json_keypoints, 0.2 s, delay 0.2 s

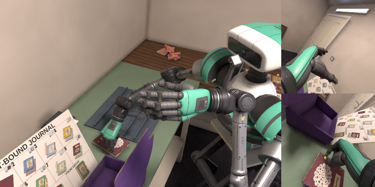R 521 -193 47, 1 0 -100, 73 68 1, 0, tips 8 39 123, 18 54 124, 7 45 64, -10 42 57, -22 42 51. L 497 180 610, 73 -67 -11, -68 -70 -22, 96, tips 15 12 123, 21 -106 124, 4 -106 125, -13 -107 122, -28 -104 102. Base. Camera 708 705 979, -27 -79 -56, -96 28 6
{"right": {"points": [519.1, -193.3, 166.8, 513.2, -200.0, 46.7, 527.8, -186.3, 46.9], "thumb": [8.5, 38.6, 122.9], "index": [18.4, 54.0, 124.1], "middle": [6.5, 45.4, 63.5], "ring": [-9.7, 42.5, 56.6], "little": [-21.7, 41.7, 51.4]}, "left": {"points": [409.5, 260.7, 622.9, 458.0, 139.3, 597.2, 536.5, 220.6, 623.3], "thumb": [15.1, 12.0, 123.1], "index": [21.1, -105.6, 124.2], "middle": [4.0, -106.2, 125.3], "ring": [-12.6, -106.9, 121.5], "little": [-28.1, -104.4, 102.2]}, "base": [0.0, 0.0, 0.000]}

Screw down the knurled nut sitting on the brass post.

{"right": {"points": [520.0, -194.0, 165.4, 514.1, -200.7, 45.4, 528.7, -187.0, 45.5], "thumb": [17.4, 61.5, 113.2], "index": [20.3, 33.2, 113.4], "middle": [6.5, 44.6, 64.1], "ring": [-10.2, 42.6, 57.2], "little": [-21.4, 41.6, 51.3]}, "left": {"points": [411.9, 259.7, 622.5, 460.4, 138.3, 596.7, 539.0, 219.6, 622.7]}}
